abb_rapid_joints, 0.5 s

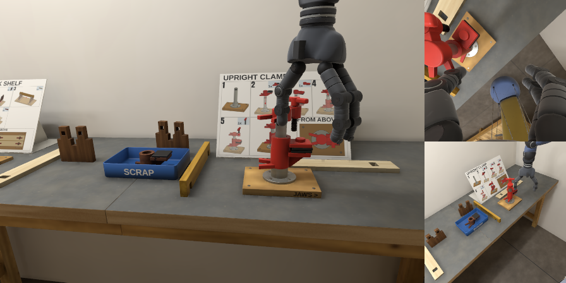R joints 118 34 -127 102 -65 18 -84, 791 -232 187, 0 1 -100, -53 -85 -1, 123, tips 0 -73 177, 15 73 179, -15 73 178. Torso joints 747. Base. Camera 240 -303 311, 85 45 -29, 46 -89 -3
MoveAbsJ [118.2,33.9,-127.3,101.7,-64.8,18.3,-83.9], vmax, fine, tool0;
g_MoveTo 123.2;
Set_thumb [0.0,-73.0,177.5];
Set_index [15.2,72.9,178.5];
Set_middle [-15.2,72.5,178.1];
Set_torso [747.1];
Set_base [0.0,0.0,0.0];

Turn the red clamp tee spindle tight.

MoveAbsJ [114.0,24.2,-126.3,85.5,-65.6,23.7,-109.4], vmax, fine, tool0;
g_MoveTo 125.2;
Set_thumb [0.0,-75.0,176.4];
Set_index [15.2,72.7,178.4];
Set_middle [-15.2,72.8,178.0];
Set_base [0.0,-0.1,-0.1];
